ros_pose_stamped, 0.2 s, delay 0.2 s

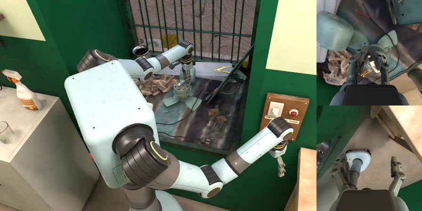R 516 -241 248, 0 0 -100, 0 -100 0, 104. L 537 489 137, 1 0 -100, -17 -99 0, 10. Camera -49 -677 1342, 21 65 -73, 90 -43 -12
right_pose: {position: {x: 0.5164, y: -0.2409, z: 0.2482}, orientation: {x: 1.000, y: 0.000, z: 0.000, w: 0.000}}
right_gripper: {position: 0.1040}
left_pose: {position: {x: 0.5366, y: 0.4886, z: 0.1366}, orientation: {x: 0.997, y: -0.083, z: 0.004, w: 0.000}}
left_gripper: {position: 0.0098}

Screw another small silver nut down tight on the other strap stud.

right_pose: {position: {x: 0.5164, y: -0.2408, z: 0.2482}, orientation: {x: 1.000, y: 0.000, z: 0.000, w: 0.000}}
left_pose: {position: {x: 0.5348, y: 0.4848, z: 0.1361}, orientation: {x: 0.953, y: -0.302, z: 0.006, w: -0.003}}
left_gripper: {position: 0.0160}
